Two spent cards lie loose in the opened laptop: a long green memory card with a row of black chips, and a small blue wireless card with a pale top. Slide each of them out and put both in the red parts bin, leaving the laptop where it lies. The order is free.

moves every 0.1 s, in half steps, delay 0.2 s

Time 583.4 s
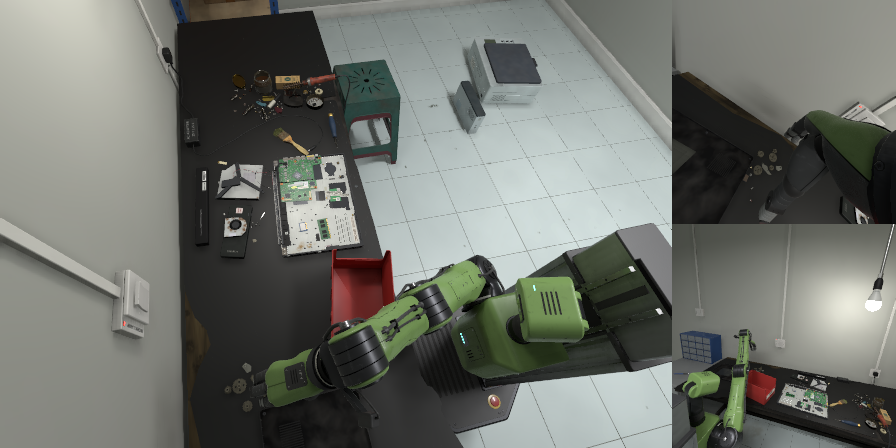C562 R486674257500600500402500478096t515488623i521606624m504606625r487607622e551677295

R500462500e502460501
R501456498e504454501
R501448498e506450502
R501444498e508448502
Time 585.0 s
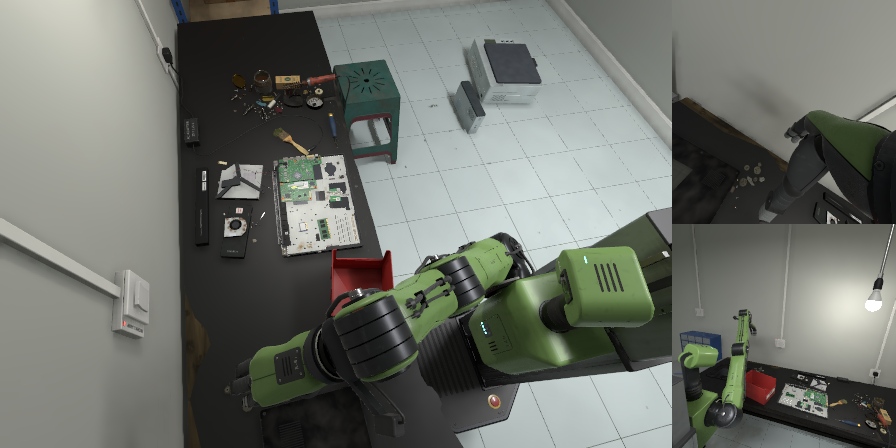C562 R486636257499600500402499479096t515488623i521606624m504606625r487607622e552639295

R499450498e502454501
R498454499e500456500
R498454499e500456500
R498452499e500456500
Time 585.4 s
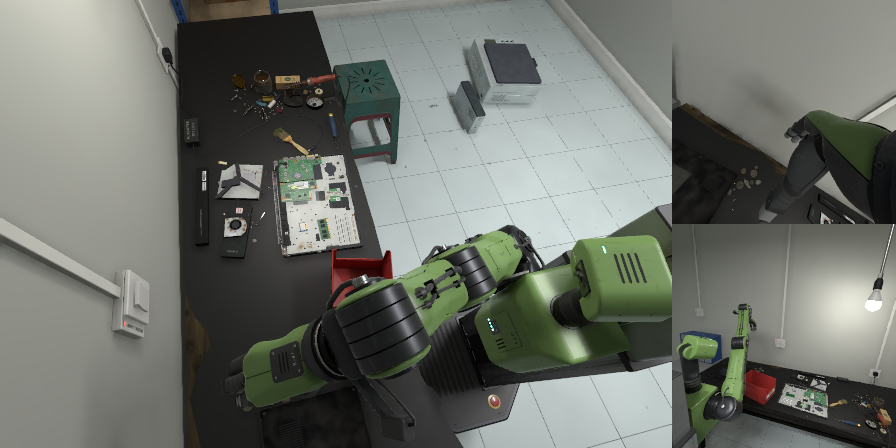C562 R486626257499600500402499479096t515488623i521606624m504606625r487607622e552629295

R499450498e502454501
R499452498e502454501
R499452498e502454501
R498452499e500456500
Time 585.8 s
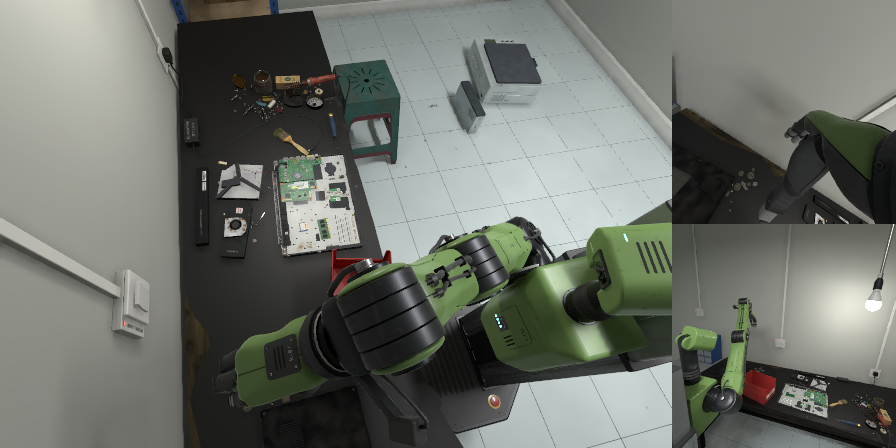C562 R486616257499600500402499479096t515488623i521606624m504606625r487607622e552619295

R498452499e500456500
R498450499e502454501
R499452498e500456500
R499452498e500456500
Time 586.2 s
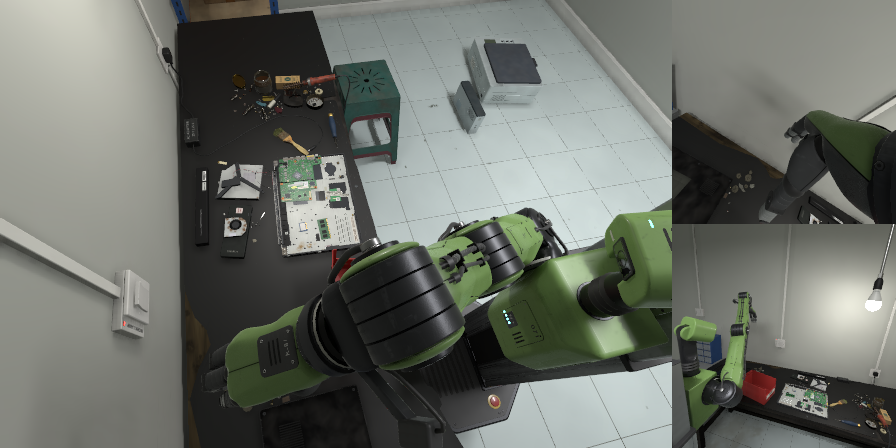C562 R486606257499600500402499479096t515488623i521606624m504606625r487607622e552609295

R499454498e500454500
R498450499e502454501
R500452500e500456500
R500452500e500454500
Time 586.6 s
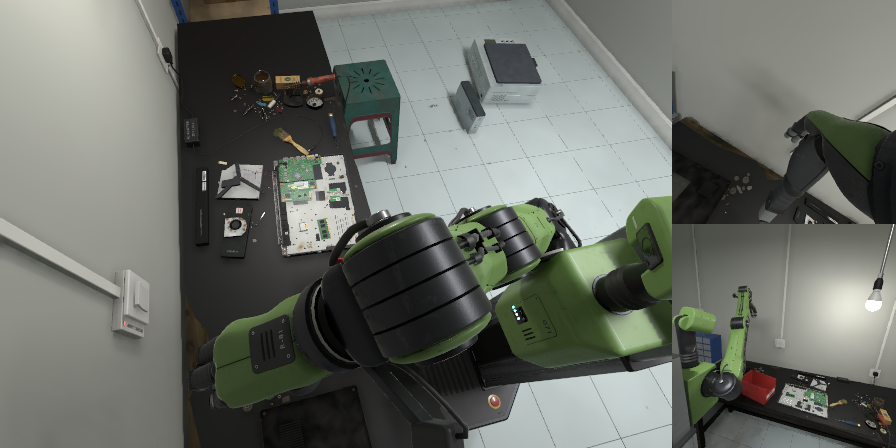C562 R486596257499600500402499479096t515488623i521606624m504606625r487607622e552599295

R499454498e502454501
R499452498e500454500
R499456498e498458499
R498462499e494462498
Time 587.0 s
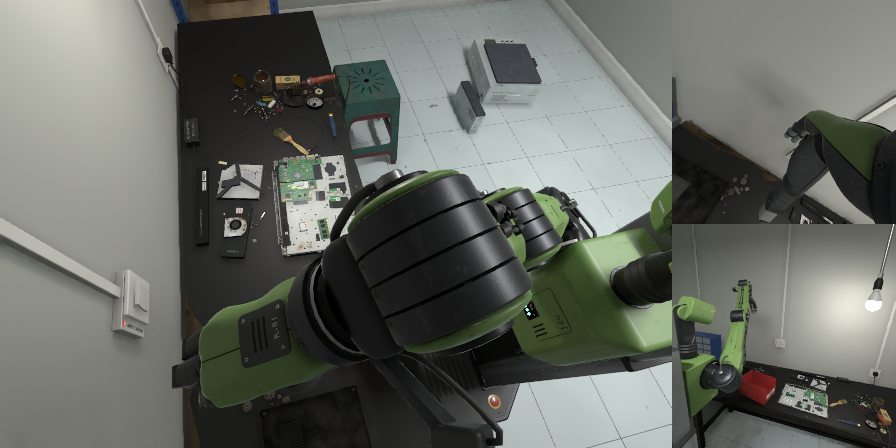C562 R486586257499600500402499479096t515488623i521606624m504606625r487607622e552589295

R498468499e494468498
R500476500e498478499
R502484501e500484500
R502490501e500490500
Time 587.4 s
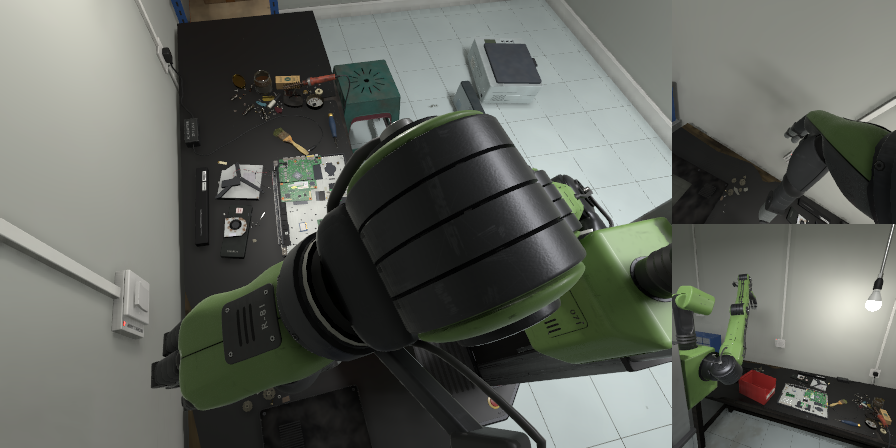C562 R486578257500600500402500478096t515488623i521606624m504606625r487607622e551580295

hold
R500498500
hold
hold
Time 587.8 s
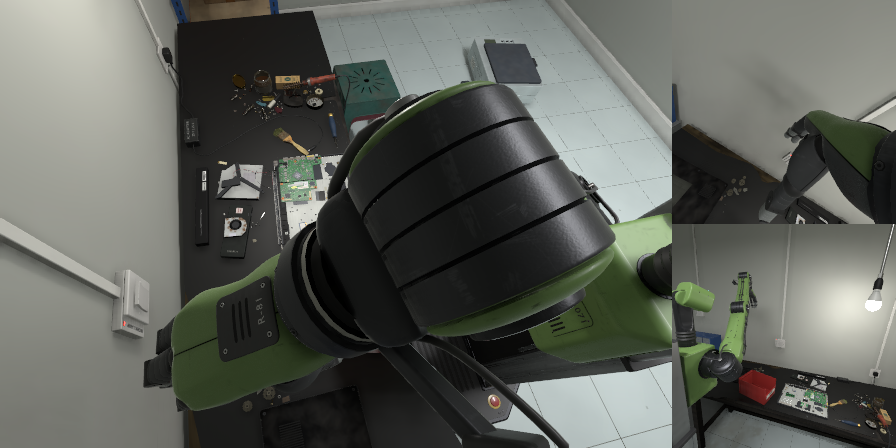C562 R486576257500600500402500478096t515488623i521606624m504606625r487607622e551578295

hold
R500492500e500492500
R500480500e500480500
R500466500e500468500
R500458500e502458501
R500448500e506450502
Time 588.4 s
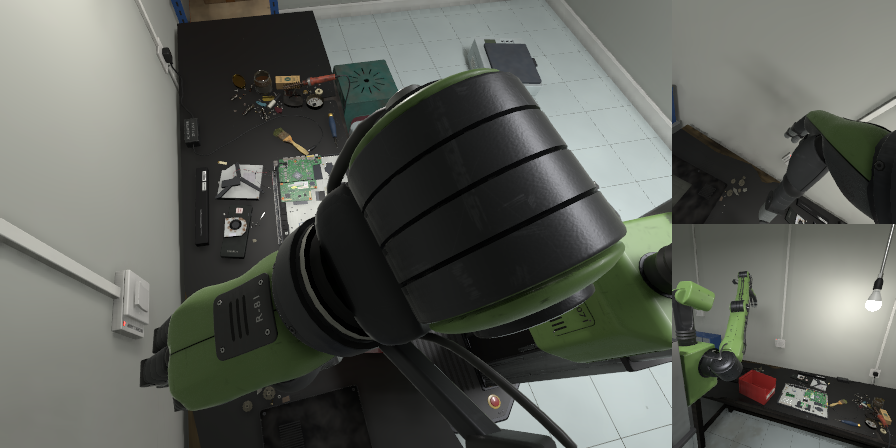C562 R486573257500600500402500478096t515488623i521606624m504606625r487607622e551574295

R500442500e508446502
R500446500e506450502
R499452498e502454501
R497452497e502454501
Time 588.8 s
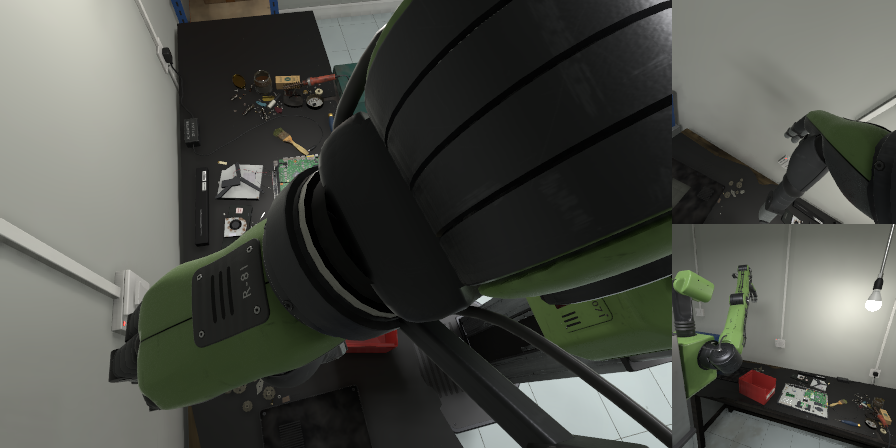C562 R486563257499600500402499479096t515488623i521606624m504606625r487607622e552566295

R497454497e500456500
R498450499e502454501
R500452500e500454500
R500452500e502454501
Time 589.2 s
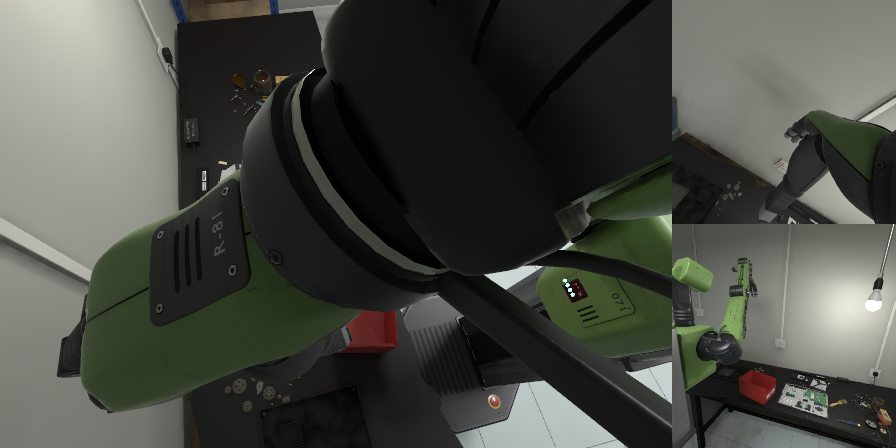C562 R486552257499600500402499479096t515488623i521606624m504606625r487607622e552553295

R499452498e500456500
R499454498e500456500
R499452498e500454500
R498452499e502454501
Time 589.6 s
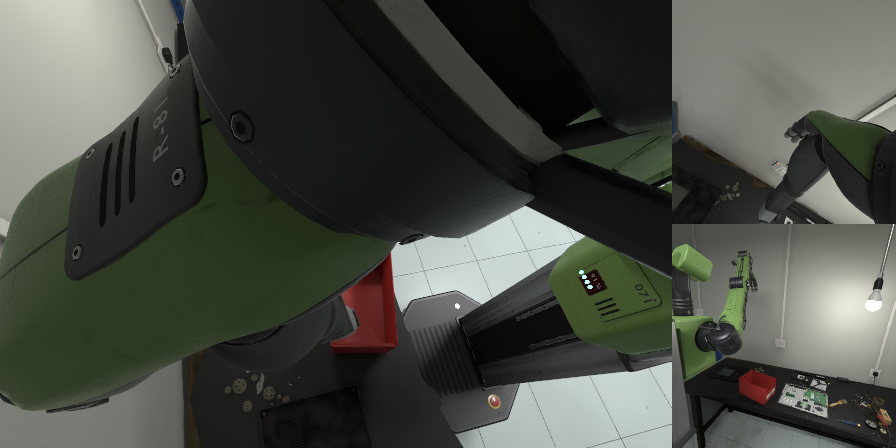C562 R486543257499600500402499479096t515488623i521606624m504606625r487607622e552546295

R498456499e498458499
R498466499e492466498
R499480498e494480498
hold
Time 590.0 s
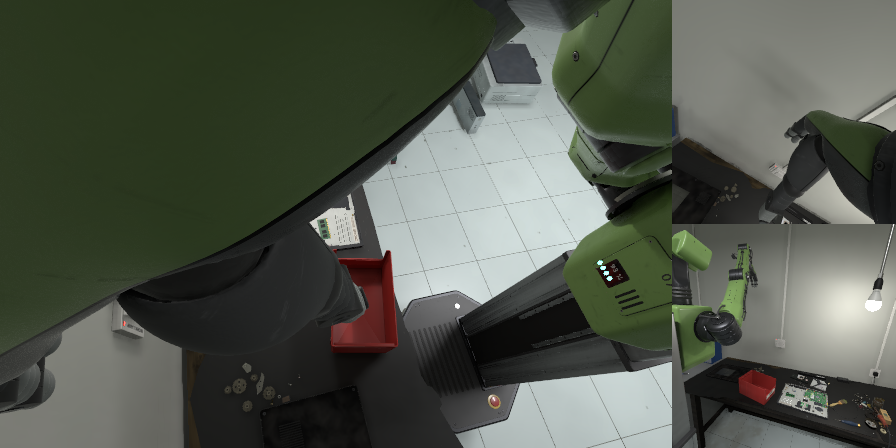C562 R486533257499600500402499478096t515488623i521606624m504606625r487607622e551536295

R502498501
hold
hold
hold
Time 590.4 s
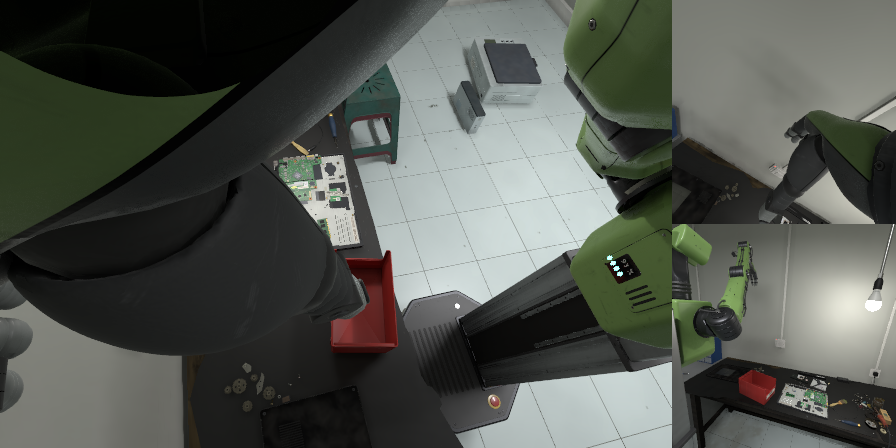C562 R486531257500600500402500478096t515488623i521606624m504606625r487607622e551534295

hold
Ri499500500m500491500r500498500
R500500500i497500500m500470494r500475500
Ri495500500m501447474r501445484
Ri495500500m502448453r502440459
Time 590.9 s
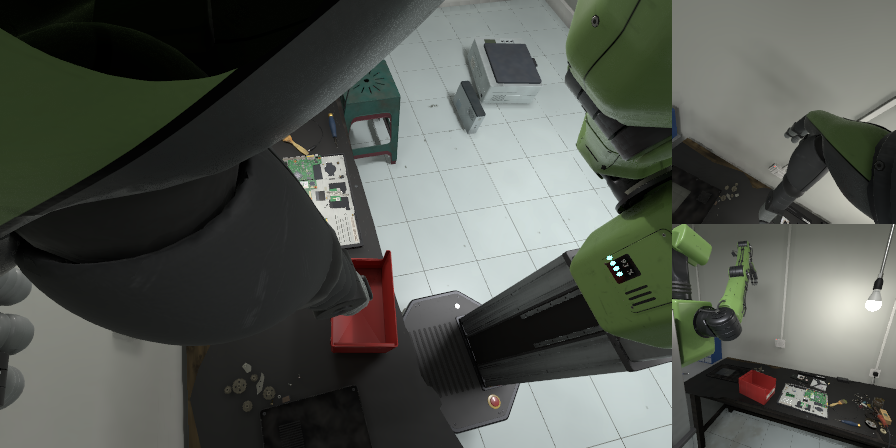C562 R486531257500600500402500478096t515488623i521606624m504601625r487605622e551533295

Rm502469456r503460446
Rm501490474r502487463
Rr501498483
Rm500499498r500500495
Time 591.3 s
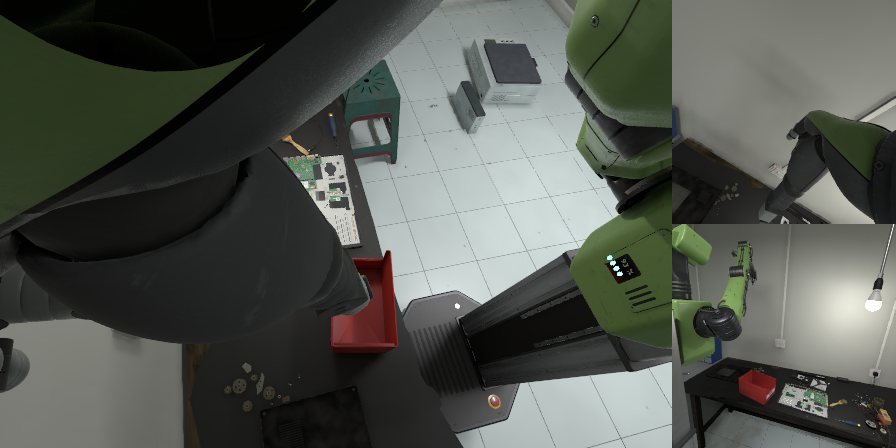C562 R486531257500600500402500478073t515488623i516605624m506545583r489542585e551533295

hold
hold
Rr500500499
hold
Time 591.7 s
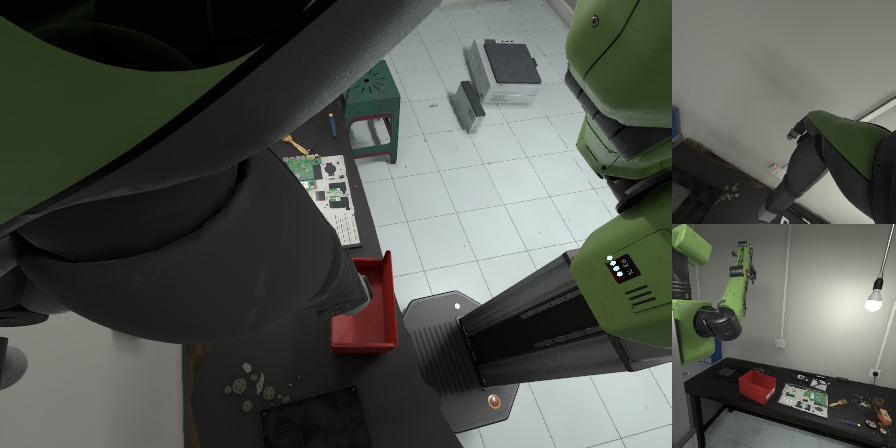C562 R486531257500600500402500478072t515488623i515605624m506543574r490540567e551533295

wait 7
R494500500498498501500t500504501i500491502
R487502501497494505500t500512501i500483499
R481508503494490509500t500511501i500484497
R476512506491488512500t500512499i500488490
R475520510490488516500t500510494i501489484
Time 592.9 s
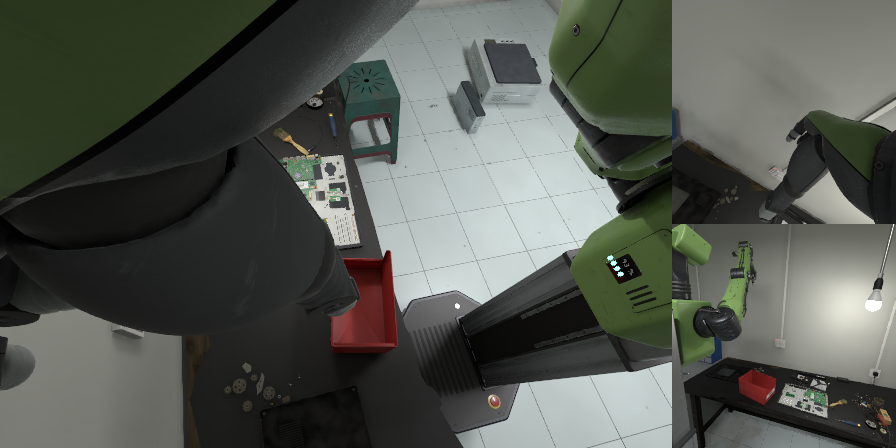C562 R484531257497600498403497475058t515495624i515592625m506543574r490540566e545540295

R477528515489488520500t500512487i500496492
R482536520487488524500t500511484i500496492
R485544525488488528500t501508495i500497498
R489554532490490528500t500507502i502490495m500500497r500500498
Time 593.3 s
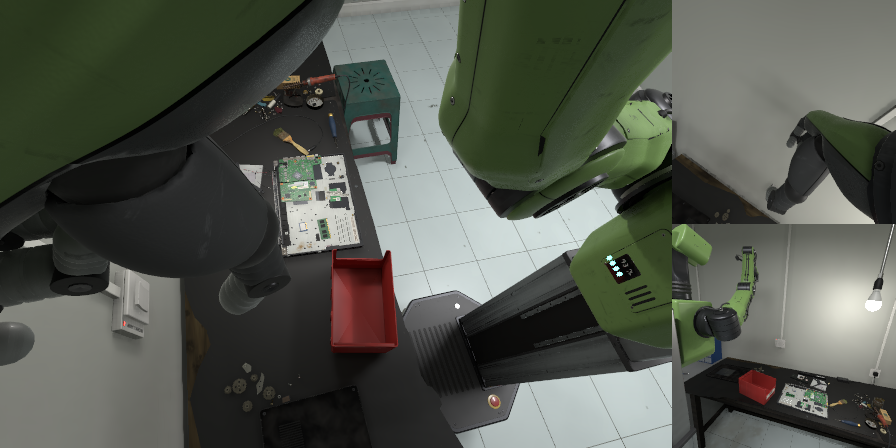C562 R479535258487599490406484469039t516508619i516580611m506543574r490540566e536554294

R495566540491494527500t500501497i500500499m500501500r500500501
R502578548492498523500t500505494i501497498m500500499r500500499
R506588553495500519500t500498494i499505500m500500502r500500501
R508594554498502514500m500500501
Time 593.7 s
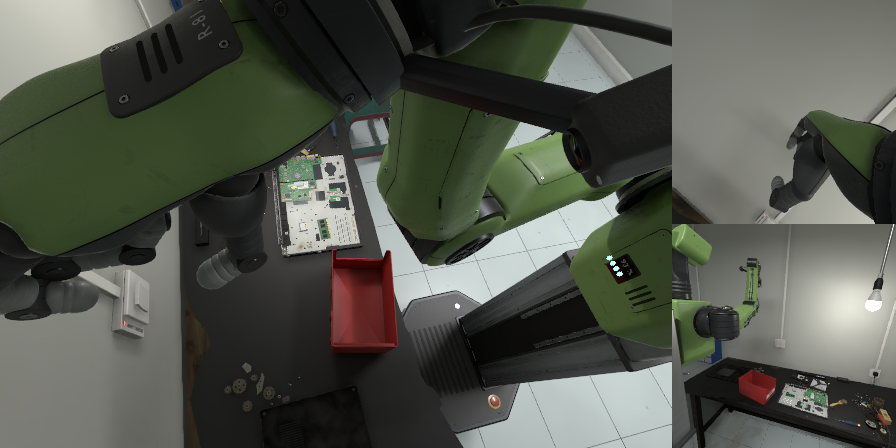C562 R476548266466592480415460464028t516517611i516575607m506544573r490540566e527587295

R508596554502504509500i499503501
R511596553501506504500
R511596551501508502500
R511596551502510501500
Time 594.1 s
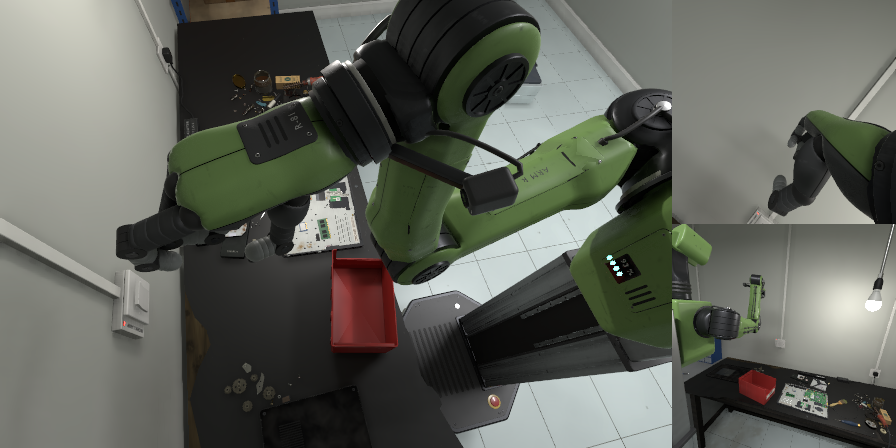C562 R477566277456588479419452466030t516516607i516578607m506544574r490540566e528607299

R513596551501512498500
R513594551501512498500
R514596549501512496500
R516596550501514496500
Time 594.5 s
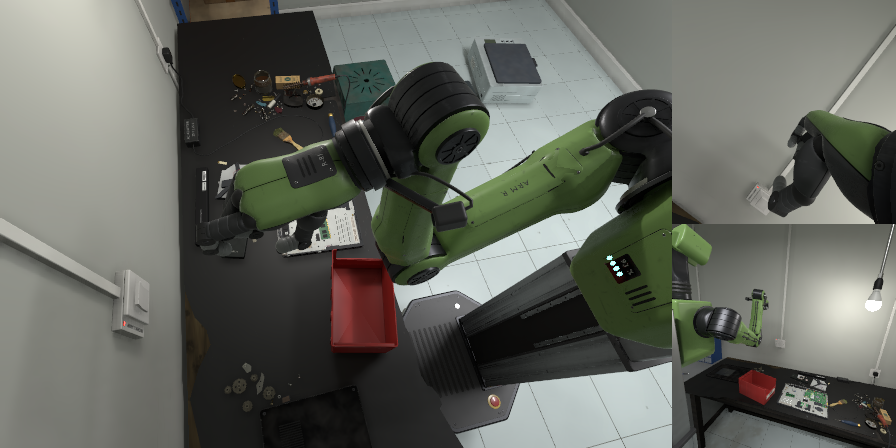C562 R480589289454587483417451473031t516515607i516578608m506544574r490540566e536633308

R515596552501516498500
R515596552501516498500
R515596552501514498500
R518594550501514498500
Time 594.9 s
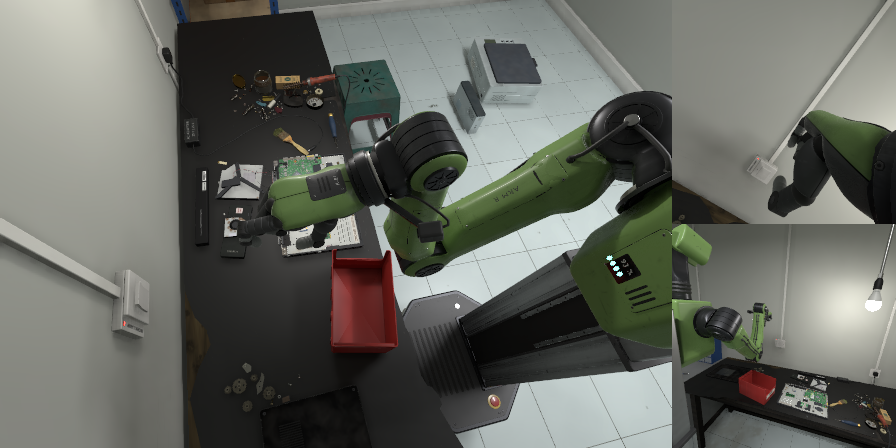C562 R483608298454588487414452481031t516515607i516578608m506544574r490540566e544647316

R517596552501514498500
R517594552502514499500
R519594553502512499500
R519592553502510499500
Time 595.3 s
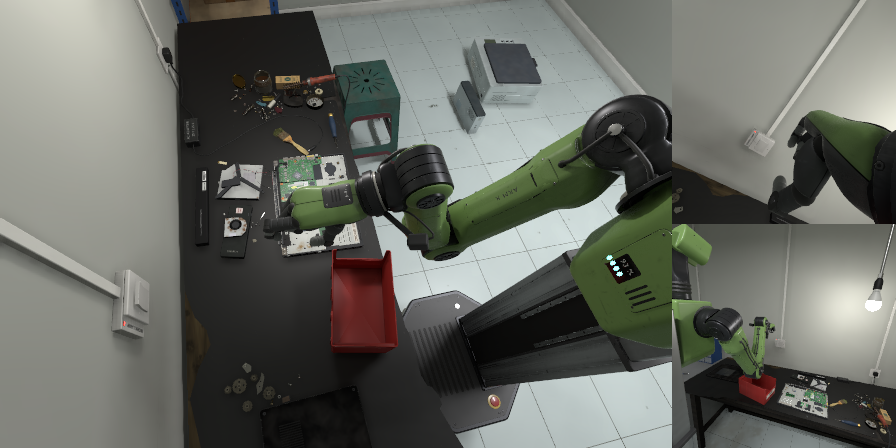C562 R487631311454588493412453491031t516515607i516578608m506544574r490540566e566664335

R520594555502508499500
R520594557502506499500
R517592559505504497500
R517590560503504497500
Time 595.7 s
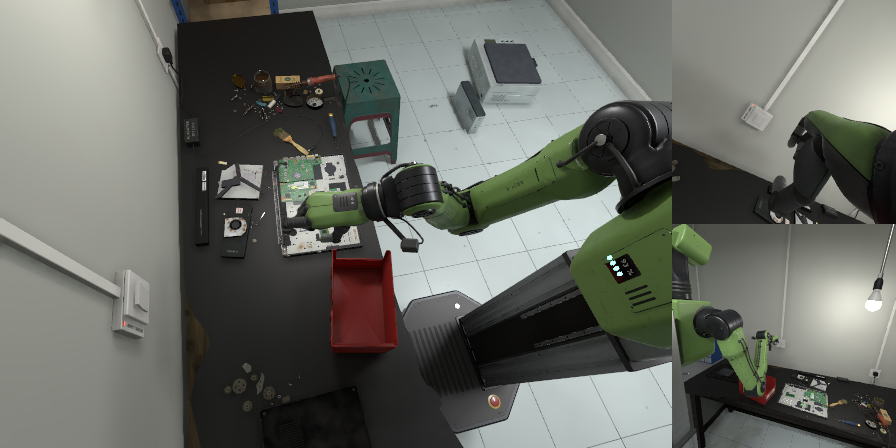C562 R491649321454589498411454496031t516515607i516578608m506544574r490540566e581668349

R519588561502502494500
R521588561502502492500
R520586563501504490500
R520586563499506487500
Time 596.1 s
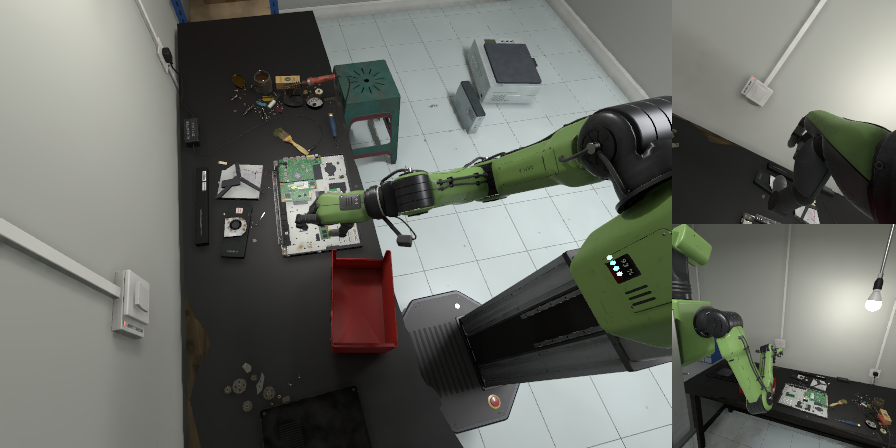C562 R496671336457590501410457497031t516515607i516578608m506544574r490540566e600662373

R521584561499508487500
R521584560498512485500
R524586558498516483500
R524588556497520481500
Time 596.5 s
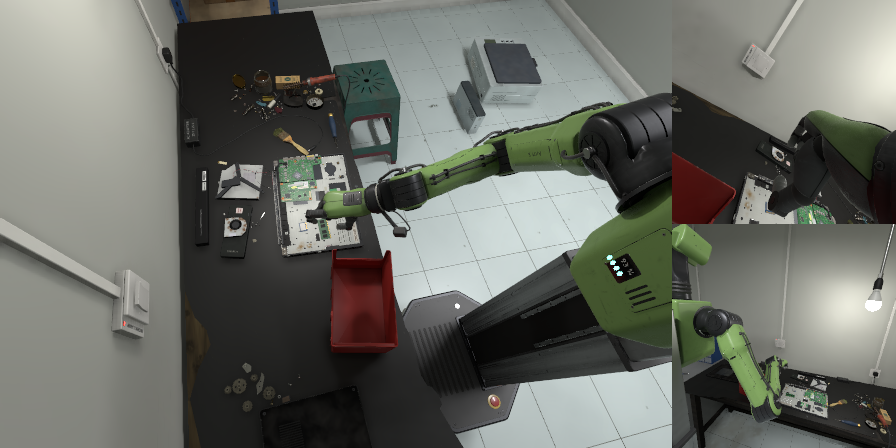C562 R500687348464593502407464501031t516515607i516578608m506544574r490540566e605657382

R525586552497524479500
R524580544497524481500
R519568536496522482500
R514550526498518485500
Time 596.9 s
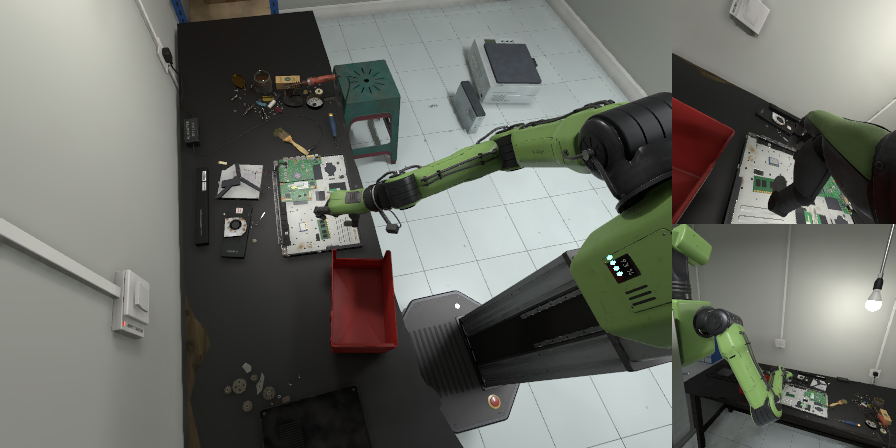C562 R506707360479598504404478516031t516515607i516578608m506544574r490540566e608656383

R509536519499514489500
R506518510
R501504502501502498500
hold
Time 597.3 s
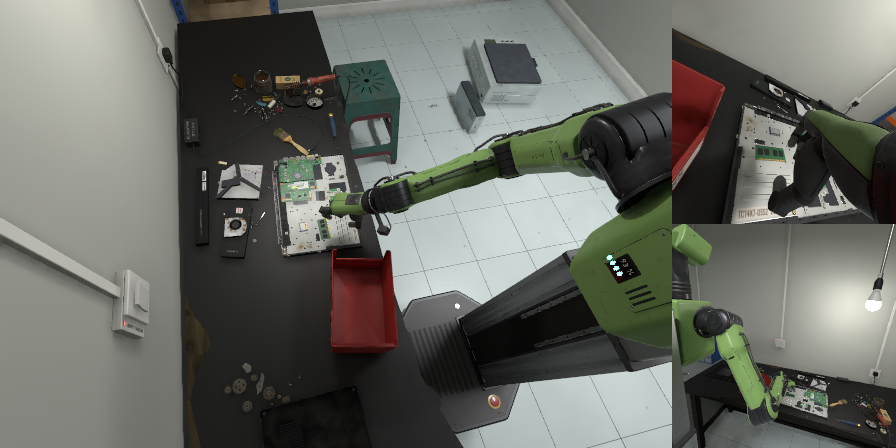C562 R510719367490599504405490530031t516515607i516578608m506544574r490540566e608659380

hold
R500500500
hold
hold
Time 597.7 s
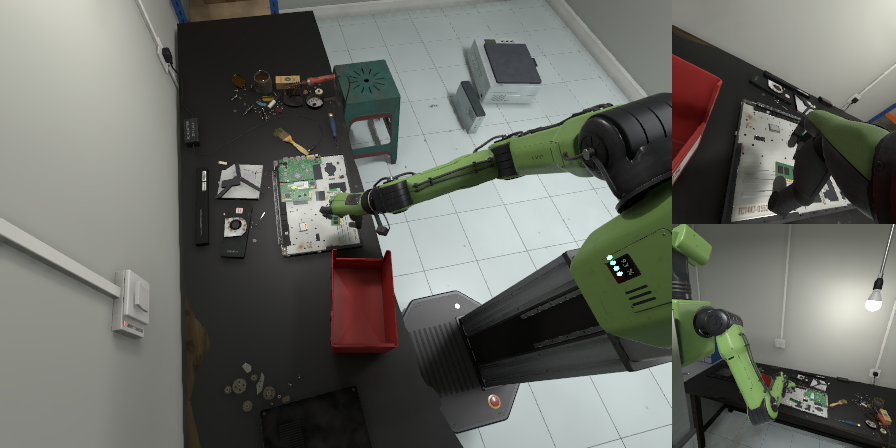C562 R510719367491599504405490530031t516515607i516578608m506544574r490540566e608659379

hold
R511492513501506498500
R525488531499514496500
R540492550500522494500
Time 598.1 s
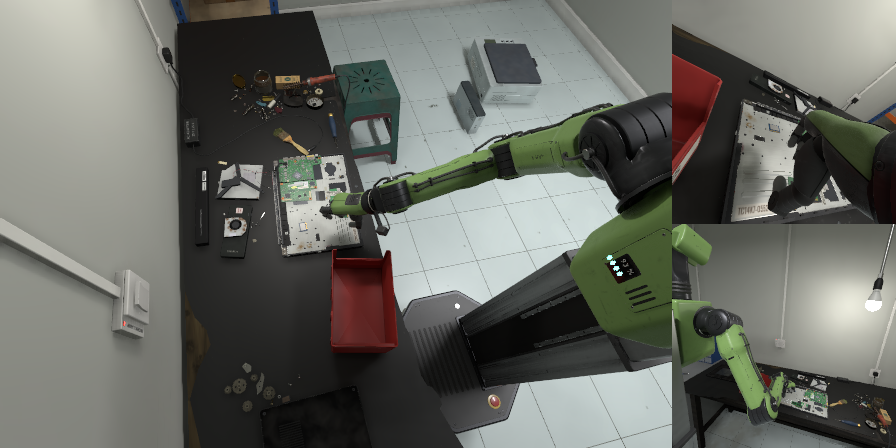C562 R510719367491599504405490530031t516515607i516578608m506544574r490540566e608659379

R550500561500526494500
R546504554500522494500
R533504538501516496500
R518502519501510498500
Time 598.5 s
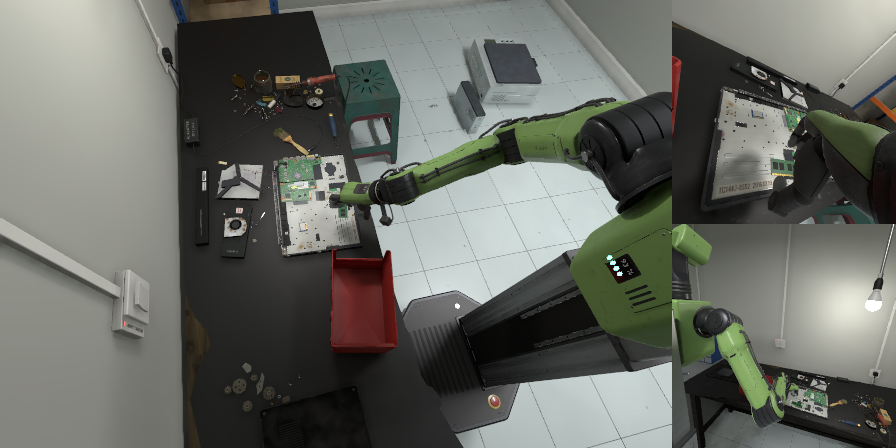C562 R518718376495600505410494544031t516515607i516578608m506544574r490540566e611652388

hold
hold
hold
R481506507502502499500t499497503i499503503
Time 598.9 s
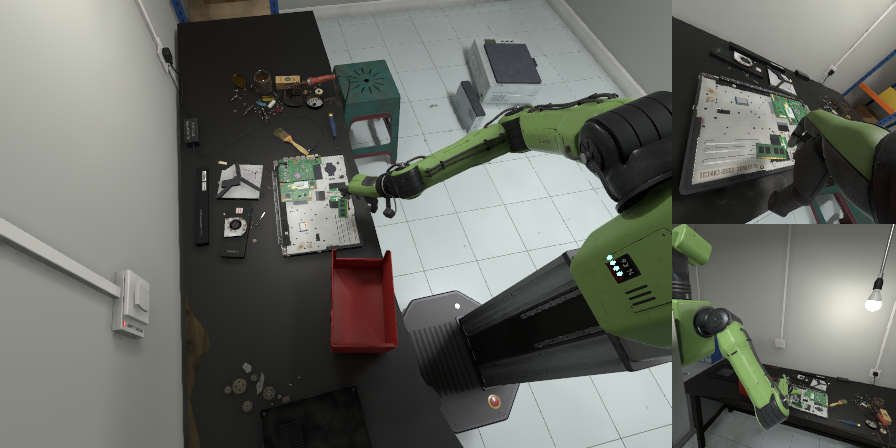C562 R523718382497600505414495551031t516515607i516578608m506544574r490540566e612648391

R463514515504504499500
R454520519505506497500
R454522519505508495500i500500501
R465524513502508494500
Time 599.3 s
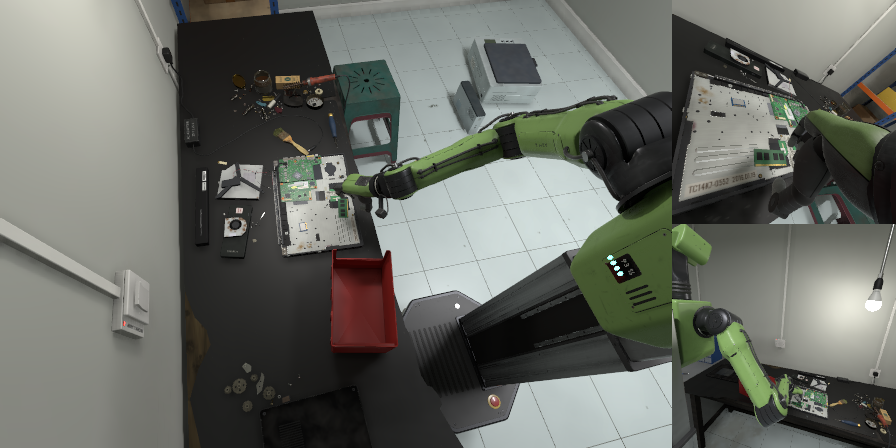C562 R518721384498600507415495552035t515513610i515581610m506544574r490540566e609651389

R481524509502506494500
R493522504499502496500
R498518501
R501516502
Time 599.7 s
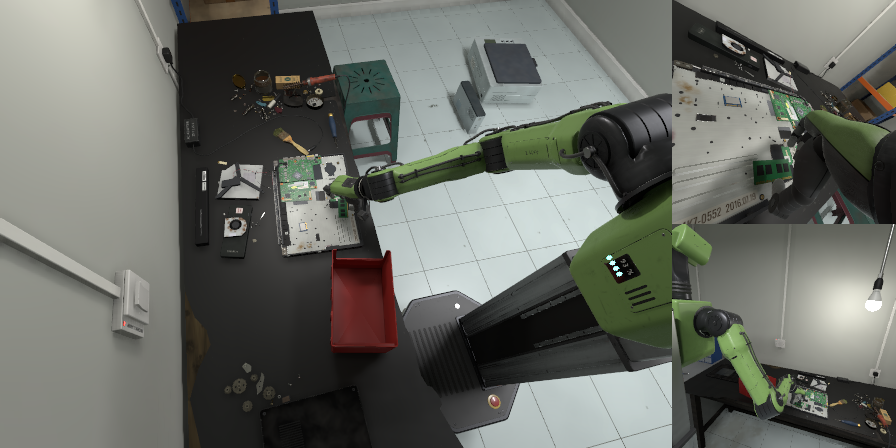C562 R512726386503600508417498556035t515513610i515581611m506544574r490540566e602657382

R501514502
R500512500498500499500
R498510499
hold
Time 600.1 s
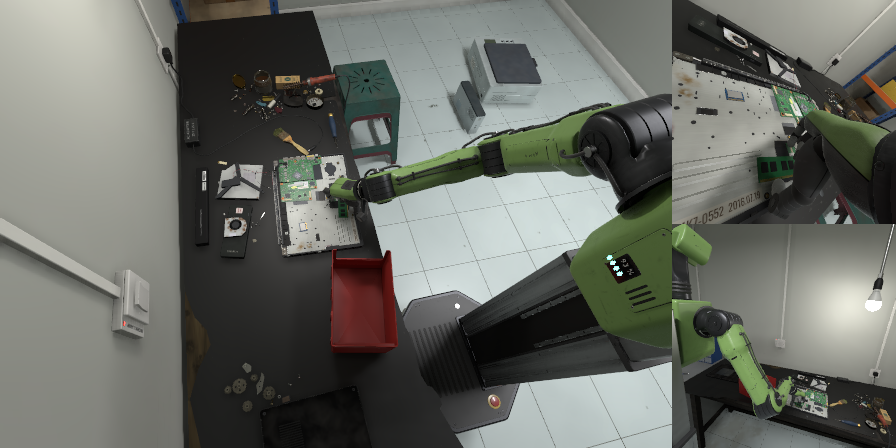C562 R512730386504600507417499556035t515513610i515581611m506544574r490540566e601658380

hold
R502506501t501504497i501496497
R502508501t501505497i501495497
R502508501t501505497
R500506500t501504498i501497499
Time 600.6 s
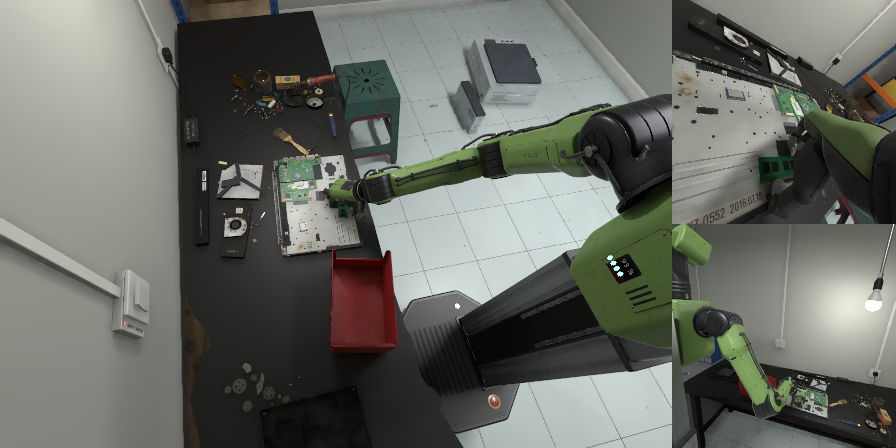C562 R511731386504600507417499556034t515513610i515580610m506544574r490540566e600659380

R500506500t501506499i501495500
R501508498501500498500
Ri500496501
Ri500496501
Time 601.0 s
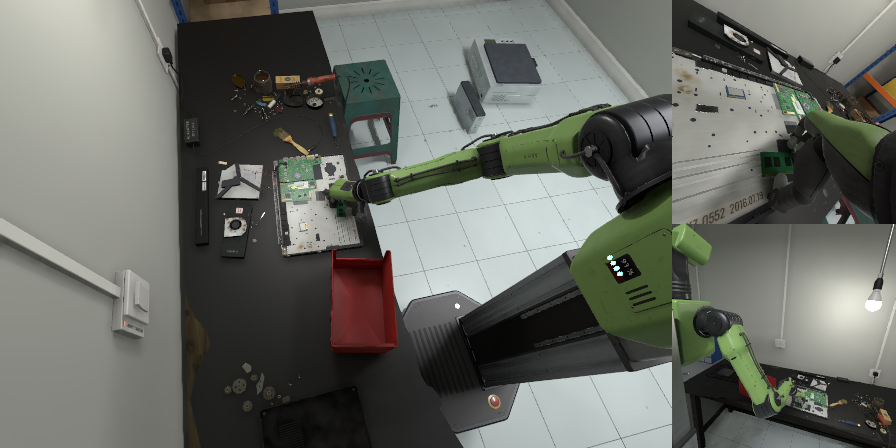C562 R511732387504600506417499556024t517520606i517574607m506544574r490540566e600659379

Ri500496501
Rt500501500i500496501
Rt500503500i500496501
Rt500504500i500496501
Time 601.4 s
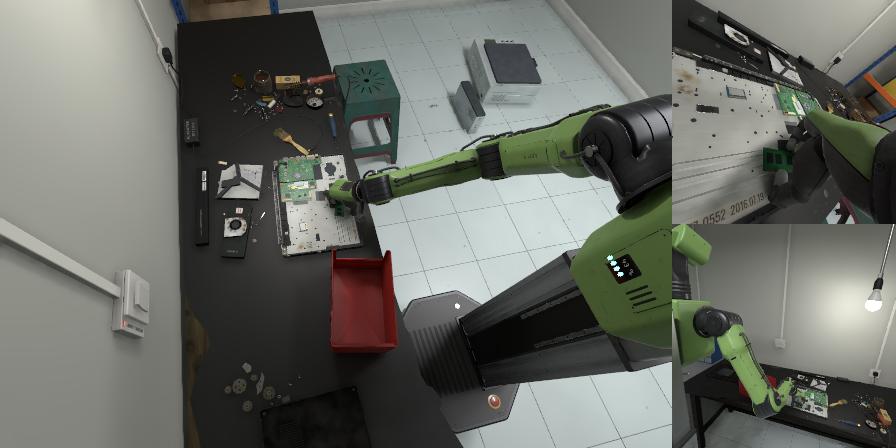C562 R511732387504600507417500556019t517523606i517570607m506544574r490540566e600659379

Ri501496501
Rt501501500i500501501
Ri500499500m500500499r500500499
Rt500502499i500497499m500500497r500500497
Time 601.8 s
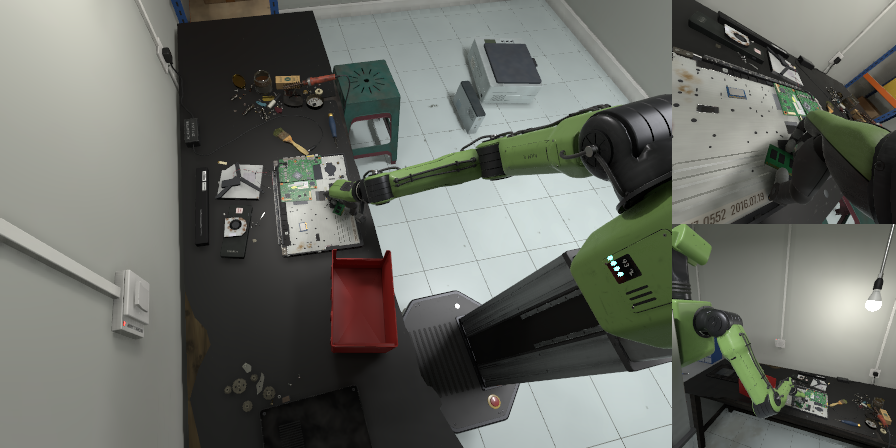C562 R511732386504600507417500556016t517525606i517568607m506544574r490540566e600659379

hold
Rt500503500i500496500m500500497r500500497
Rm500500497r500500497
Rm500500497
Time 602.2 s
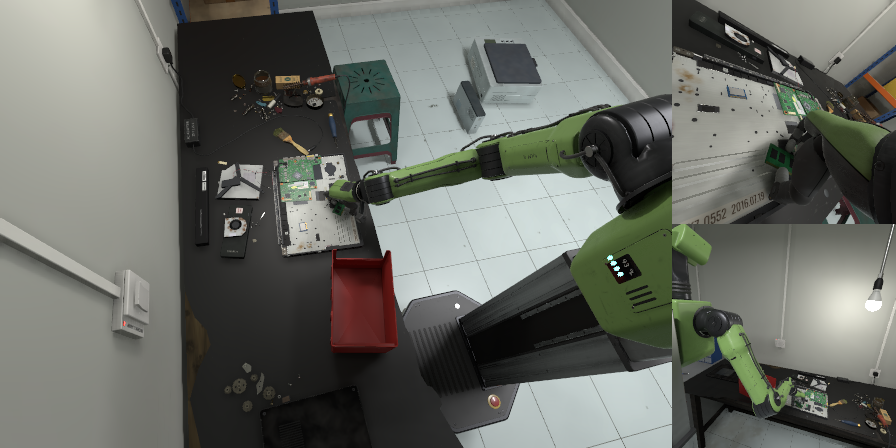C562 R511732386504600506417500556015t517526606i517568606m506544572r490540563e600659379

Rt500503499m500500497r500500497
hold
Rm500500497r500501498
hold
hold
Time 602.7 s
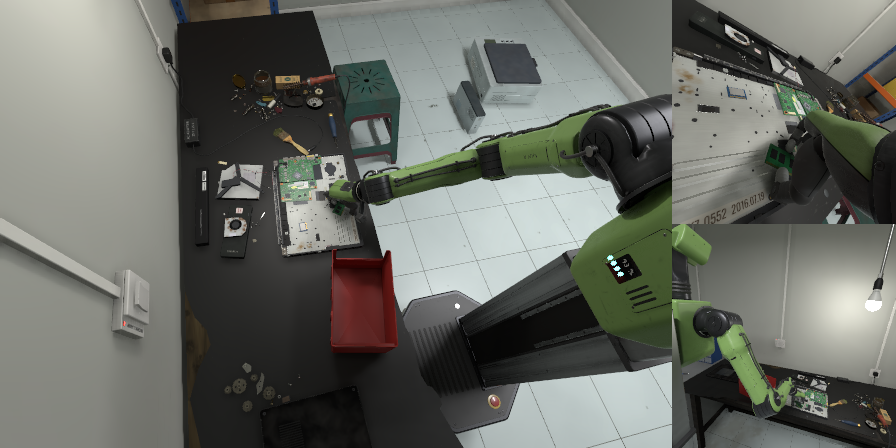C562 R511732386504600506417500556015t517526606i517568607m506544567r490541559e600659379

R502502501m500501498r500501499
R501498498
R500496494
R495498486498500499500
R492496483
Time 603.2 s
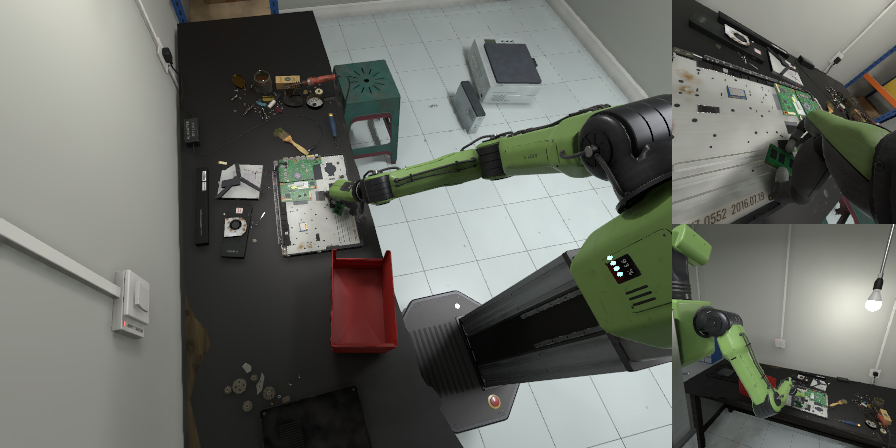C562 R511731386504600507417500556015t517526606i517568608m506545565r490542558e600659379

R492494483i501495498
R492486483
R492482483500498500500
R495482486501494502500
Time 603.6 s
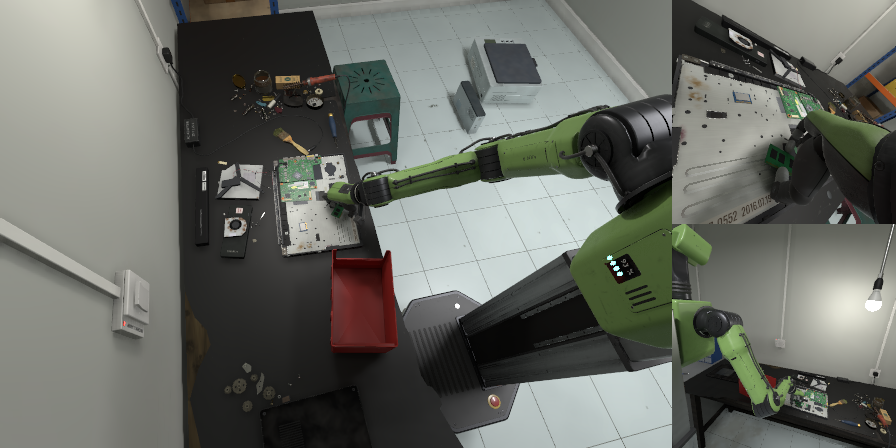C562 R510730383505600505417501556015t517526606i517567608m506545564r490542558e599660377

R501484490501488504500
R503482490502482507500
R501478488504478509500
R502474486506474510500
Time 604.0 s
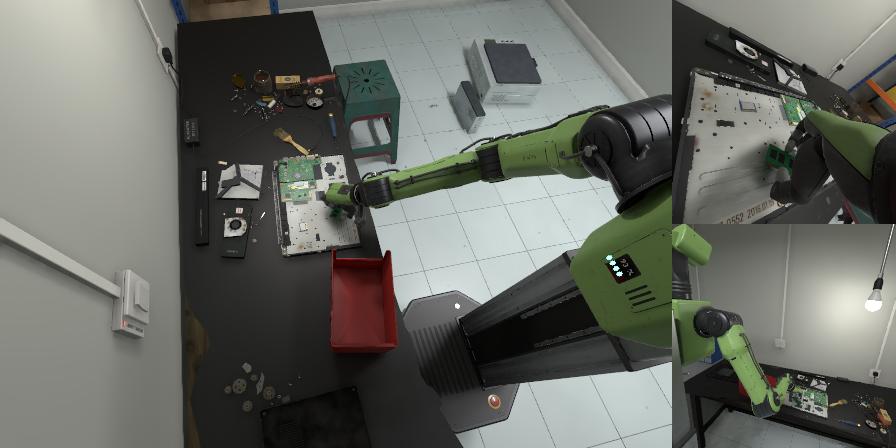C562 R509726380502600507414498551015t517526606i517567608m506545564r490542558e601659379

R503470482505470512500
R504470478505468514500
R505470474505466514500
R506472471505466514500
